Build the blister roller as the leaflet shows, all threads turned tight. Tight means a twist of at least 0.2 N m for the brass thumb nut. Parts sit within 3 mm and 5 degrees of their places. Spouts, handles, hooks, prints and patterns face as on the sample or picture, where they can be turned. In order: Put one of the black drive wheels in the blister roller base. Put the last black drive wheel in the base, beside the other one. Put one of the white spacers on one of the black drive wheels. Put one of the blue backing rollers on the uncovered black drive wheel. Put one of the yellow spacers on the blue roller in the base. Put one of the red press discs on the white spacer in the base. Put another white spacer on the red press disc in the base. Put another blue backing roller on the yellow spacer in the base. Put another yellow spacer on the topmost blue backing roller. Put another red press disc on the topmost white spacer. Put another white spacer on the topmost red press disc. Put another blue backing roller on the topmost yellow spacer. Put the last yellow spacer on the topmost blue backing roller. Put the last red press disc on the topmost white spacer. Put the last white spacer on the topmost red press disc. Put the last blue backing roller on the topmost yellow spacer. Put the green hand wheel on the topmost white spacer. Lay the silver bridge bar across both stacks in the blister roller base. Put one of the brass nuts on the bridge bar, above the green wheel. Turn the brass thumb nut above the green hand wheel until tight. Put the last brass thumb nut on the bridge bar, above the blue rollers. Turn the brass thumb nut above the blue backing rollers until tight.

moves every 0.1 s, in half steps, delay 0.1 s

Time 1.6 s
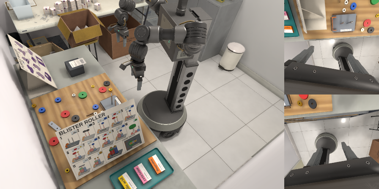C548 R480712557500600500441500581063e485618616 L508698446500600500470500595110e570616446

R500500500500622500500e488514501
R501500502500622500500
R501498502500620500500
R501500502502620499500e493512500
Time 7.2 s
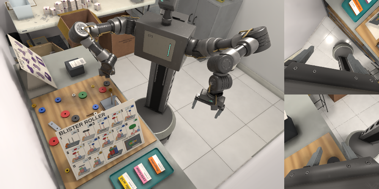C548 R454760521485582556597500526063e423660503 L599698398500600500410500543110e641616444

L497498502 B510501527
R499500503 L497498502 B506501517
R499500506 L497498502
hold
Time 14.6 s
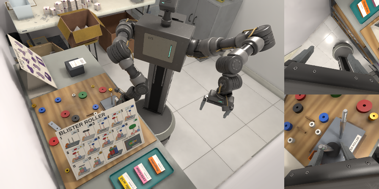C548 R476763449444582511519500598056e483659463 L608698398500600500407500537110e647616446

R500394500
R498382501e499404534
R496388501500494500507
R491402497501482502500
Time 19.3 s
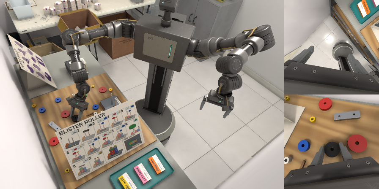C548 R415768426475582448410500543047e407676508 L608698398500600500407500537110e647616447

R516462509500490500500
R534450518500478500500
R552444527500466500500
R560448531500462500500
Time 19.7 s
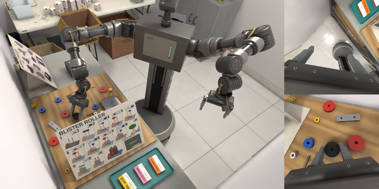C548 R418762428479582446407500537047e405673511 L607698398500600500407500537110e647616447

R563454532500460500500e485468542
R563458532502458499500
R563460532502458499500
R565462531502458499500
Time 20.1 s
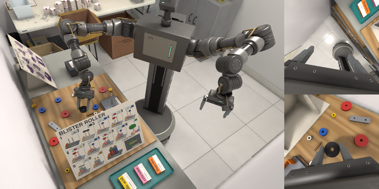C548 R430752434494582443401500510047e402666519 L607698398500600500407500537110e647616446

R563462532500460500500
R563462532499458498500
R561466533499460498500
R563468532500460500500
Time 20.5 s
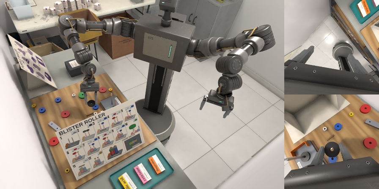C548 R441746440508582443401499486047e400663525 L607698398500600500407500537110e647616446

R561470533500460500500e501478512
R561470533502458499500
R563472535502458499500
R563474535500458500500
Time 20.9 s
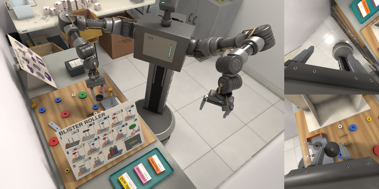C548 R455738448526582449411500455047e400659528 L607698398500600500407500537110e647616446

R561478533500460500500
R557484531500462500500
R550494527502468499500
R535504520502476499500
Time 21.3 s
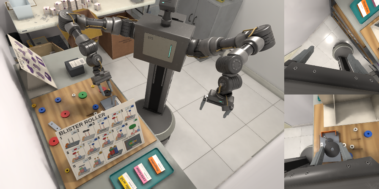C548 R466734454537582456424500435047e400657528 L607698398500600500407500537110e647616446

R520508511500486500500
R508506504
hold
hold
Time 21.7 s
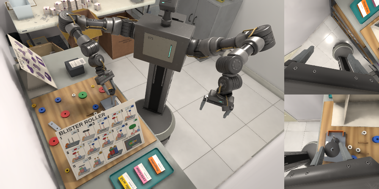C548 R472735457543582463435500424047e401658526 L607698398500600500407500537110e647616446

R500506500
R500510500
R500516500
R500520500
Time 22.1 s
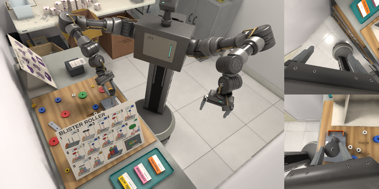C548 R472736457543582463435500424047e401659526 L608698398500600500407500537110e647616446

R500526500
R500532500e498516494
R500540500e499522491
R498552501e499528488
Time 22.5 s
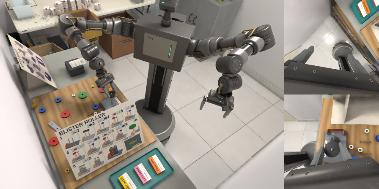C548 R472742457543582463435500424047e401662524 L607698398500600500407500537110e647616446

R500572500
R500588500
R500584500
R500564500
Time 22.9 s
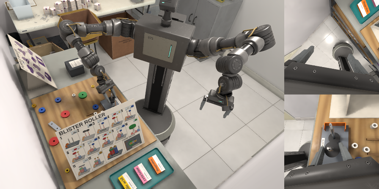C548 R472757457543582463435500424047e401670521 L607698398500600500407500537110e647616446

R501540502
R501526502500502500500
R500512500
hold
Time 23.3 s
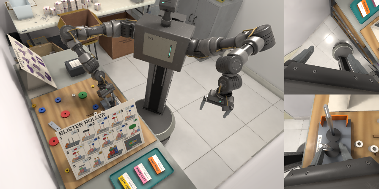C548 R472765457543582462434500425047e401677520 L608698398500600500407500537110e647616446

hold
hold
R501500502500500500510
R501500502500500500509
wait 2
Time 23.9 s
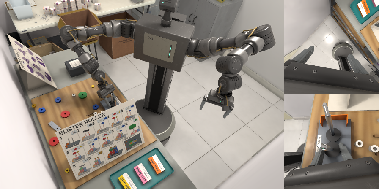C548 R472765457543582462434500425053e401678520 L607698398500600500407500537110e647616446

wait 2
R500490500
R500476500
R500448500e497458509
R500418500e499440513
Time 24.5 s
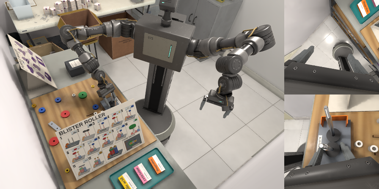C548 R472763457543582462434500425056e401676520 L607698398500600500407500537110e647616446

R500398500e499430520
R500392500e501430523
R499404498500496500500e501438523
R499426498499490498500e504458517
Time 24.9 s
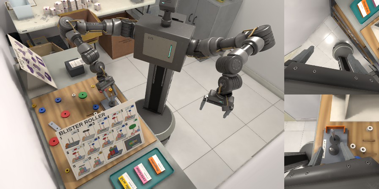C548 R472745457543582462434500425056e401664524 L608698398500600500407500537110e647616447

R493452490498482497480e502480511
R481468476497472495500e501490504
R472484466497464492500
R467500462496460491500
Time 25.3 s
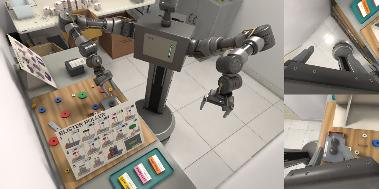C548 R471734456547581465441500419056e401658527 L608698398500600500407500537110e647616446

R468518464497460492500
R469530465495462493500
R473538468497460492500
R476544473497460492500
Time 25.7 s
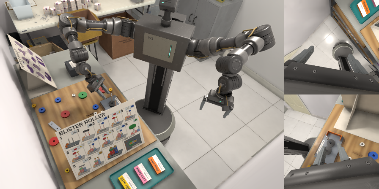C548 R465735449559577478465500406036e403660520 L607698398500600500407500537110e647616446

R481550479499460491520
R484552484499462491500
R487554487499462491500
R489556491499460491500
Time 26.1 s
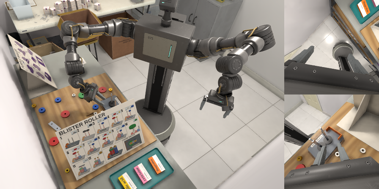C548 R460745443569573497495501400038e408665507 L607698398500600500407500537110e647616446

R494556495500460493500
R496554498501464494500
R497546499501470494480
R498534501501478494500
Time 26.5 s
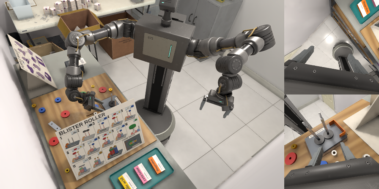C548 R459756442571569516522500402056e419671492 L607698398500600500407500537110e647616446

R500518500501486497500
hold
hold
hold
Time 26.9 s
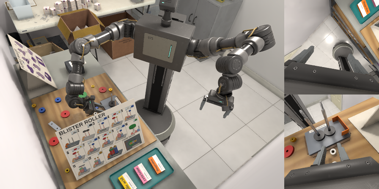C548 R458761442571567524533500405036e425674485 L607698398500600500407500537110e647616446

hold
R500500500
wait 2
R499510503
R499520503
R499530503
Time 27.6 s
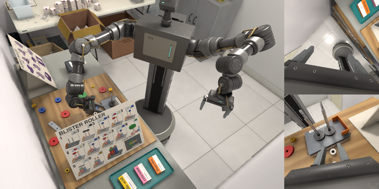C548 R458761442570567524533500405036e425675485 L608698398500600500407500537110e647616446

R501530502
R500526500
R500516500
R500510500
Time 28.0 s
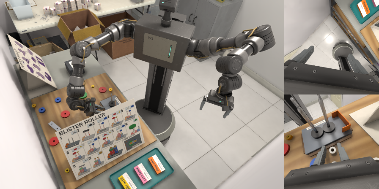C548 R458767442570567524533500405036e426679485 L607698398500600500407500537110e647616446

hold
hold
R500498500500500500464
hold
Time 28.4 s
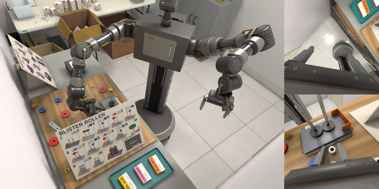C548 R458768442570567524533500405036e426680484 L608698398500600500407500537110e647616446

hold
hold
R498498501
R500488500
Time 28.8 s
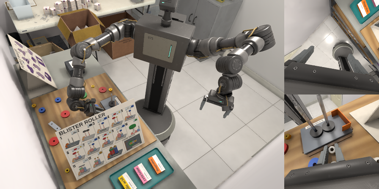C548 R458768442570567524533500405020e426680484 L608698398500600500407500537110e647616446

R503472501
R513448505
R526428509
R540412512
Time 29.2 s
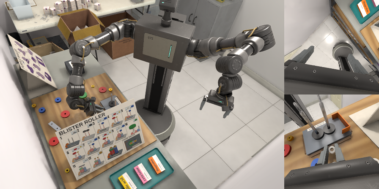C548 R459763442570567524532500405020e425676486 L607698398500600500407500537110e647616446

R546410514
R553410517
R557414517
R558426518
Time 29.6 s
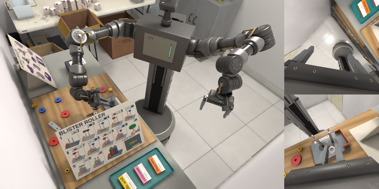C548 R468746445570567524532500405020e421662491 L608698398500600500407500537110e647616446

R553442517
R540470512
R523494506
R509508503
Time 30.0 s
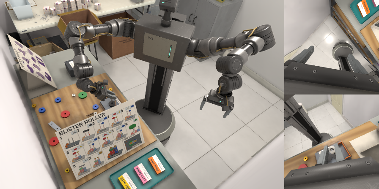C548 R478734448570567524533500405020e419656495 L608698398500600500407500537110e647616446

hold
R500500500
hold
hold
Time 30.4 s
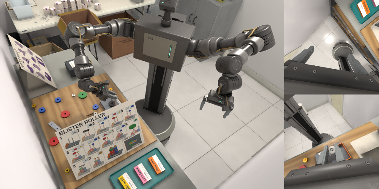C548 R479735449570567524533500405020e419657495 L607698398500600500407500537110e647616446

R502504499
R502510499
R500516500
R500520500
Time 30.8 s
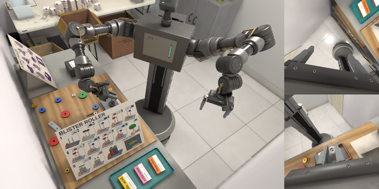C548 R480735449570567524533500405020e419657494 L608698398500600500407500537110e647616446

R500524500
R501530502
R500538500
R500548500
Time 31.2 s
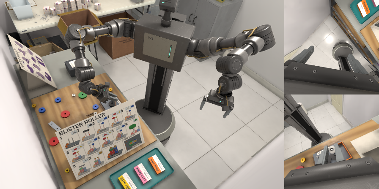C548 R480740449570567524533500405020e420660493 L608698398500600500407500537110e647616446

R498566501
R500580500
R500574500
R500558500
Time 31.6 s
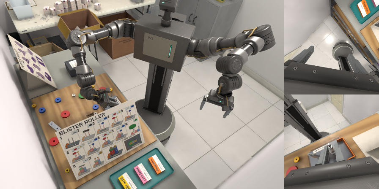C548 R480750449570567525533500406020e421668490 L608698398500600500407500537110e647616446

R500538500498500501500
R501524502
R500510500
hold
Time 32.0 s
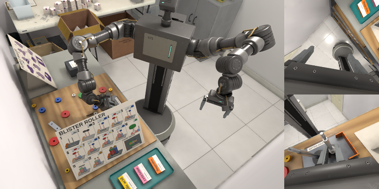C548 R480761449570567524533500406020e422674488 L607698398500600500407500537110e647616446

hold
hold
R500500500500500500510
R500500500500500500508
hold
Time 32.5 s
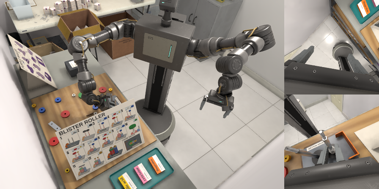C548 R480762449570567524533500406020e422674488 L608698398500600500407500537110e647616446

hold
R501492502
R501480502
R498456501
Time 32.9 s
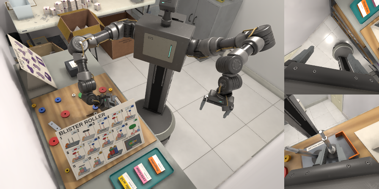C548 R480762449570567524533500406028e422674488 L607698398500600500407500537110e647616446

R498430501
R500408500
R500400500
R498410501
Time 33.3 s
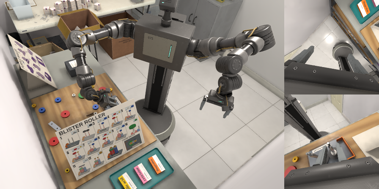C548 R480749449570567524533500405028e420666491 L607698398500600500407500537110e647616446

R492430503501502502500
R473462504501506504525
R450496505498510508500
R426528509496516512500
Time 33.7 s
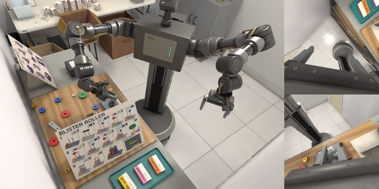C548 R478735449570568523531500405028e418656496 L608698398500600500407500537110e647616446

R413548511496518515500
R409560512497520517485
R410568510497520517500e471532532
R418574508497518517500e475540524
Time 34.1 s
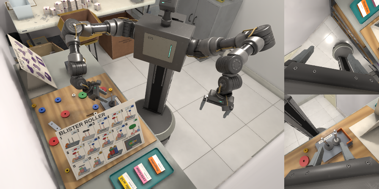C548 R462743451565575513520500402053e413657503 L607698398500600500407500537110e647616446

R430576507499516516500
R446566506499512513524
R469550504
R487530502499502503500
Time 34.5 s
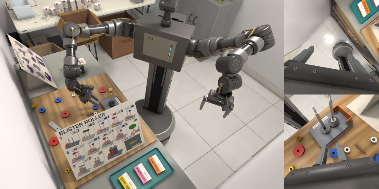C548 R447757452558581505508500400029e409665506 L607698398500600500407500537110e647616447

hold
R500504500
hold
hold
hold
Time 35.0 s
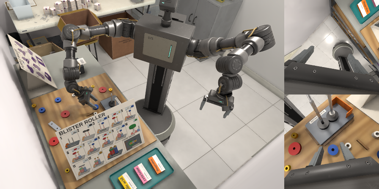C548 R445761452557582504507500400054e409667506 L608698398500600500407500537110e647616446

hold
R500508500
R500520500
R498528501
R498530501
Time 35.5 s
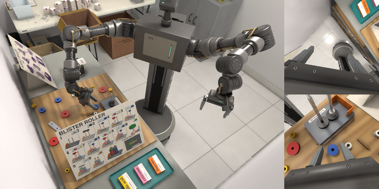C548 R445764452557582504507500400054e409668505 L608698398500600500407500537110e647616446

R500524500
R500518500
R500508500
hold
